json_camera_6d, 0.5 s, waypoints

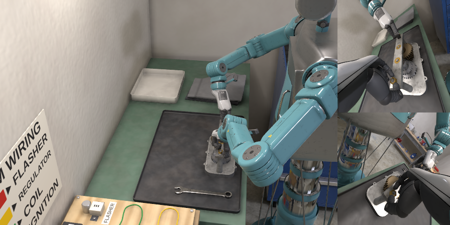R 232 38 1695, 2 83 56, 13 55 -83, 10, tips 18 29 106, 18 65 108, 6 43 74. L 197 154 1524, 4 84 54, 39 49 -78, 10, tips 17 -29 106, 18 -65 108, 6 -43 74. Base. Camera 1089, -3 -83 -56
{"right": {"position": [0.232, 0.038, 1.695], "rotation": [0.992, -0.091, 0.092, 0.127, 0.550, -0.826], "gripper": 0.010, "thumb": [0.018, 0.029, 0.106], "index": [0.018, 0.065, 0.108], "middle": [0.006, 0.043, 0.074]}, "left": {"position": [0.197, 0.154, 1.524], "rotation": [0.921, -0.241, 0.307, 0.388, 0.486, -0.783], "gripper": 0.010, "thumb": [0.017, -0.029, 0.106], "index": [0.018, -0.065, 0.108], "middle": [0.006, -0.043, 0.074]}, "base": [0.000, 0.000, 0.000]}

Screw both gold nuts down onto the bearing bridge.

{"right": {"position": [0.233, 0.038, 1.693], "rotation": [0.450, -0.506, 0.736, 0.893, 0.223, -0.392], "gripper": 0.010, "thumb": [0.018, 0.029, 0.107], "index": [0.018, 0.065, 0.108], "middle": [0.006, 0.043, 0.074]}, "left": {"position": [0.195, 0.153, 1.523], "rotation": [0.191, -0.551, 0.812, 0.981, 0.078, -0.178], "gripper": 0.011, "thumb": [0.017, -0.029, 0.106], "index": [0.018, -0.065, 0.108], "middle": [0.006, -0.044, 0.073]}, "base": [0.000, 0.000, 0.000]}
